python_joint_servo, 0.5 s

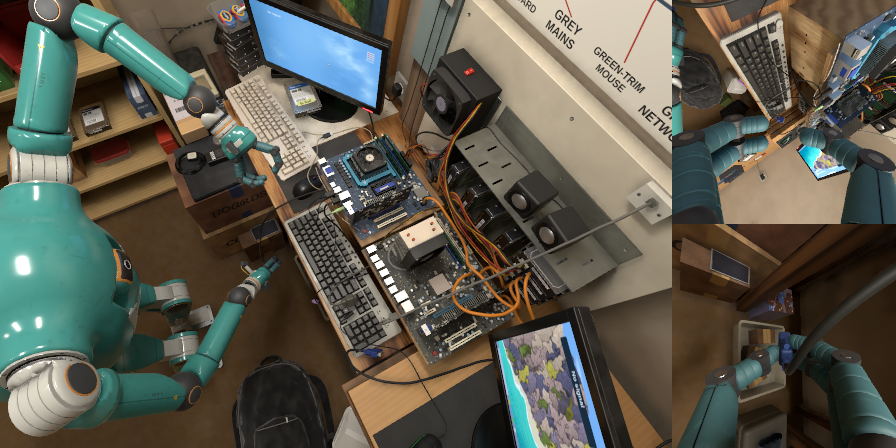R joints 41 15 -48 75 6 -26 41, 476 68 503, 54 54 -65, 71 13 69, 6, tips 0 -11 144, 12 12 146, -12 12 146. L joints 167 74 -147 117 164 -12 172, 553 107 1002, 43 -64 -63, 81 -4 59, 30, tips 0 24 130, 12 -23 131, -12 -23 131. Torso joints 381. Base. Camera 530 -395 1776, 16 38 -91, 94 -34 2
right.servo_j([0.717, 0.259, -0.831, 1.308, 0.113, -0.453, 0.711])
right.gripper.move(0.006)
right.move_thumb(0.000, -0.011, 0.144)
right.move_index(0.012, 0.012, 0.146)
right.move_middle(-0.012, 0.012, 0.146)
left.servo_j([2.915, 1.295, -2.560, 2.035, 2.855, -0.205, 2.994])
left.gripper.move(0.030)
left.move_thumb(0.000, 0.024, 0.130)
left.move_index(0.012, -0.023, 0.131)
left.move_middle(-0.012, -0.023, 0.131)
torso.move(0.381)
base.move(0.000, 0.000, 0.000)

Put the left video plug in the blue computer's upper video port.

right.servo_j([0.707, 0.280, -0.841, 1.352, 0.075, -0.475, 0.743])
right.gripper.move(0.000)
right.move_thumb(0.000, 0.024, 0.120)
right.move_index(0.012, -0.019, 0.128)
right.move_middle(-0.012, -0.019, 0.128)
left.servo_j([2.912, 1.294, -2.559, 2.035, 2.855, -0.203, 2.994])
left.move_index(0.012, -0.022, 0.131)
